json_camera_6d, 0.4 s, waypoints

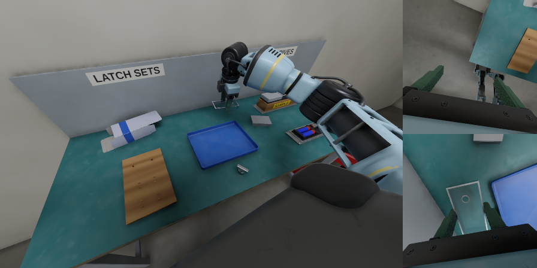R 111 -139 622, -1 62 79, 20 77 -60, 58. L -424 107 110, 0 70 72, 89 -33 32, 110. Base. Head -28 46. Camera 427, 0 -70 -72
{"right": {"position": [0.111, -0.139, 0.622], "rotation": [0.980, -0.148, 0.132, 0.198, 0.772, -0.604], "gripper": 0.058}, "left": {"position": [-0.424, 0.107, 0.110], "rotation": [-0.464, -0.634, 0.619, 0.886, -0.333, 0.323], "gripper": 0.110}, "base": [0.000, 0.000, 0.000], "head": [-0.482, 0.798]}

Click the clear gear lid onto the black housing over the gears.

{"right": {"position": [0.251, -0.119, 0.601], "rotation": [0.965, -0.191, 0.178, 0.260, 0.759, -0.597], "gripper": 0.049}, "left": {"position": [-0.424, 0.107, 0.110], "rotation": [-0.464, -0.634, 0.619, 0.886, -0.332, 0.324], "gripper": 0.110}, "base": [0.000, 0.000, 0.000], "head": [-0.482, 0.798]}
